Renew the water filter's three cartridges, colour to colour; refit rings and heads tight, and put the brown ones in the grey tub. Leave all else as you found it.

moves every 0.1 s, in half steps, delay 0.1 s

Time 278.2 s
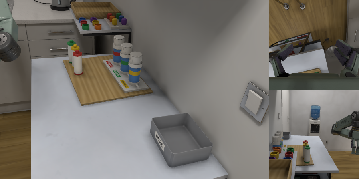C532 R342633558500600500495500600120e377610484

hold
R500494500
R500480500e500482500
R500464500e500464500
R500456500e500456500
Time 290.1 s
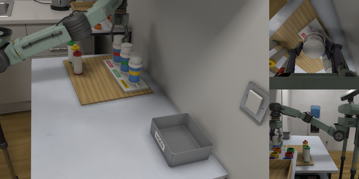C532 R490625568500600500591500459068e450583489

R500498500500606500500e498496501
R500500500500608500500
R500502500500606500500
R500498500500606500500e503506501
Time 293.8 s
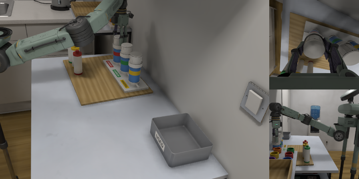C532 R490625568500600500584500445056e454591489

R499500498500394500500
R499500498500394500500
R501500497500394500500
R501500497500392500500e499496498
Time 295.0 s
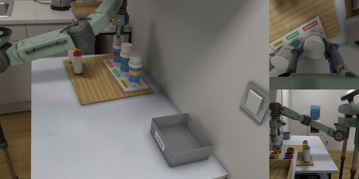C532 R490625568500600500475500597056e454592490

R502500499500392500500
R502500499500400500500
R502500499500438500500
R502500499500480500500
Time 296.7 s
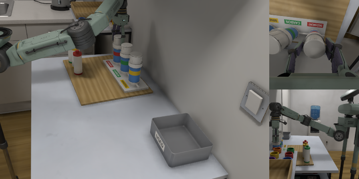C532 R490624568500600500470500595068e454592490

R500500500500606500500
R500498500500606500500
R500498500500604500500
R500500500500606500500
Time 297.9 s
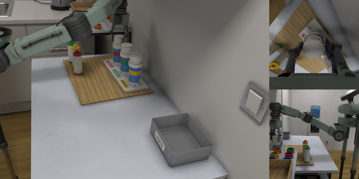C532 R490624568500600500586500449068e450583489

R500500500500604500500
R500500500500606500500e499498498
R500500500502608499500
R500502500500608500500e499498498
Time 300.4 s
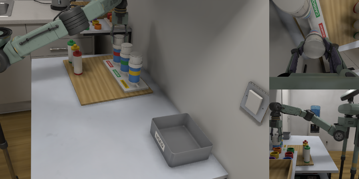C532 R490624568500600500400500490056e448579489

R500500500500416500500
R500500500500398500500
R500500500500392500500
R500500500500392500500
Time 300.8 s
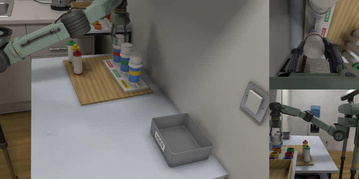C532 R490624568500600500427500431056e450582489

R500500500500394500500
R500500500500394500500
R500500500500394500500
R500500500500392500500
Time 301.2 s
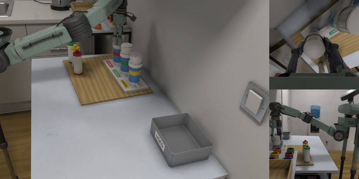C532 R490624568500600500499500400056e452586489

R499500498500394500500
R499500498500394500500
R499500498500394500500
R499500498500394500500
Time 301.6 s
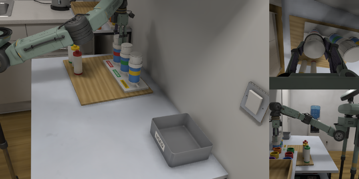C532 R490624568500600500572500430056e453589489

R499500498500394500500
R499500498500392500500
R501500497500394500500
R502500499500394500500
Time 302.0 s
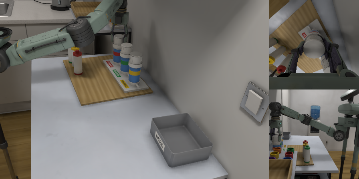C532 R490624568500600500600500503056e454591490

R502500499500394500500
R502500499500392500500
R502500499500392500500e497494497
R502500499500394500500
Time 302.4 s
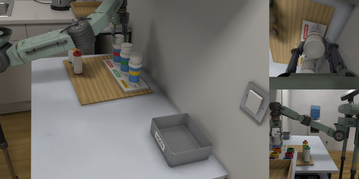C532 R490624568500600500560500580056e454592490

R502500499500394500500
R502500499502394499500
R502500499502396499500
R502500499500392500500e496490495
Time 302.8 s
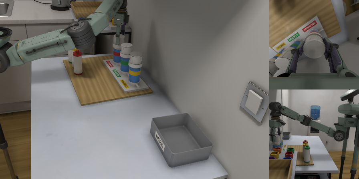C532 R490624568500600500494500600056e455593491

R500500500502394499500
R500500500502394499500
R500500500500400500500
R500500500500438500500
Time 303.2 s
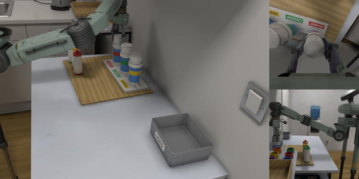C532 R490624568500600500425500566056e454593490

hold
hold
hold
R500500500500500500512
hold
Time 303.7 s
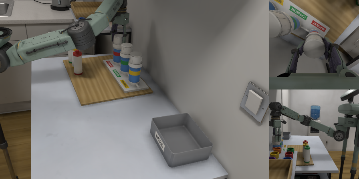C532 R490624568500600500419500559056e455593490

hold
hold
hold
hold
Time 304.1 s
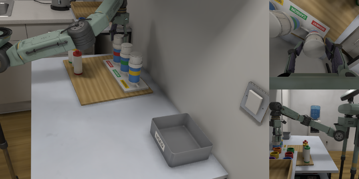C532 R490624568500600500419500559068e455593490

R500500500500524500500
R500500500500566500500
R500500500500596500500
R500500500500608500500
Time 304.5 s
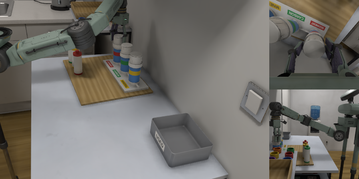C532 R490624568500600500442500581068e454592490

R500500500500608500500
R502500499500604500500
R500500500502606499500
R500500500502606499500
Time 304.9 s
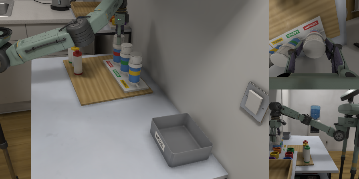C532 R490624568500600500519500598068e453589489

R500500500501606502500
R500500500501608502500
R500500500500606500500
R500500500500606500500
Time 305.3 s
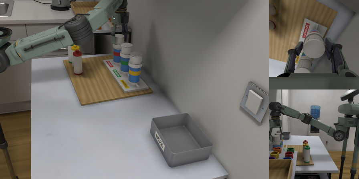C532 R490624568500600500589500545068e452587489

R500500500500604500500
R500500500500604500500
R500500500500606500500e488478498
R500498500500606500500
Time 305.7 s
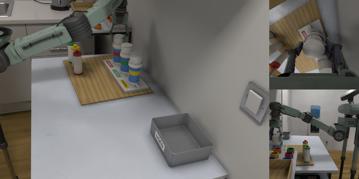C532 R490624568500600500595500467068e450583489

R500498500500604500500
R500500500500608500500e499500498
R500500500500606500500
R500502500500608500500e501502497
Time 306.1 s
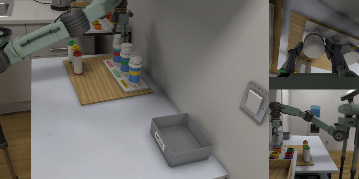C532 R490624568500600500543500410068e449581489

R498500501500606500500e504506498
R500500500500604500500
R502500499500606500500e497498499
R500498500500606500500e502506499
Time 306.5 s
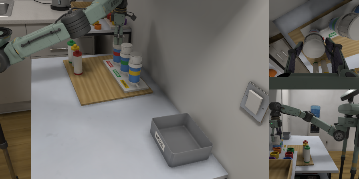C532 R490624568500600500474500403068e450581489

R500500500500606500500
R501500502500606500500e497496499
R498500501500606500500e502504499
R500502500500606500500
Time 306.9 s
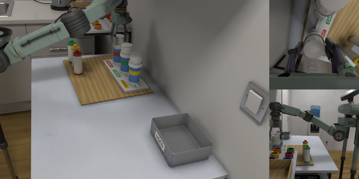C532 R490624568500600500412500452068e450581489

R502500499500580500500
R500498500500540500500
R500500500500510500500
hold
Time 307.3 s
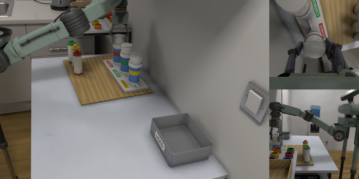C532 R490624568500600500400500497068e449580489

hold
R500500500500500500480
hold
R500500500
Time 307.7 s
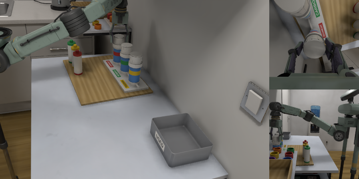C532 R490624568500600500400500497058e449580489

hold
hold
hold
R500500500500476500500
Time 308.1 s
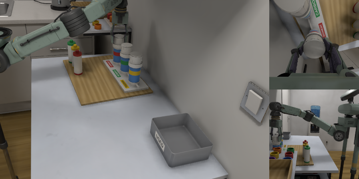C532 R490624568500600500400500495056e449580489

R500500500500434500500
R500500500500404500500
R500500500500396500500
R499500498500394500500
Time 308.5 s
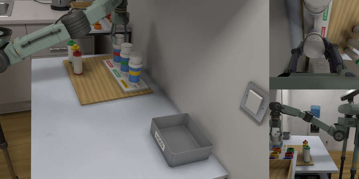C532 R490624568500600500421500439056e450583489

R499500498500394500500
R499500498500392500500
R499500498500392500500
R499500498500394500500
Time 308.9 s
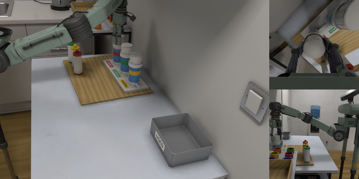C532 R490624568500600500490500401056e452586489

R499500498500396500500
R499500498500392500500
R499500498500394500500
R499500498500392500500
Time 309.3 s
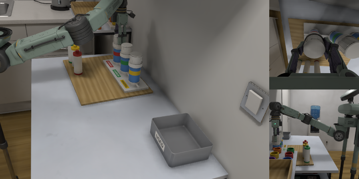C532 R490623568500600500572500430056e453589490

R499500498500392500500
R499500498500394500500
R501500497500396500500
R501500497500396500500
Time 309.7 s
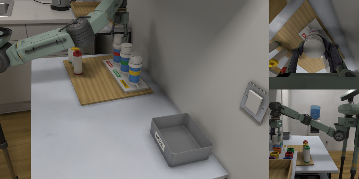C532 R490623568500600500600500502056e454591490

R501500497500392500500
R500500500500394500500e499498498
R500500500500394500500
R502500499500392500500
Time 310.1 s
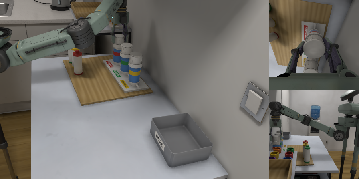C532 R490623568500600500574500567056e454592490

R502500499500396500500
R500500500500396500500
R500500500500392500500e495486498
R500498500500392500500
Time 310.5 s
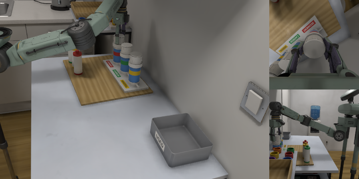C532 R490623568500600500495500600056e454592490

R500498500500394500500
R500496500500392500500
R500494500500392500500
R500494500500416500500
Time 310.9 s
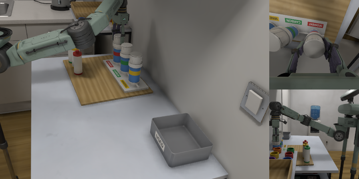C532 R490623568500600500425500566056e454593491

R500494500500460500500
hold
hold
R500478500500500500500
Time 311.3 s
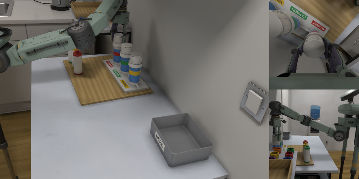C532 R490622568500600500419500559056e454593491

R499454498
R497436497500504500500
R494436492500510500500
R487454480500514500500
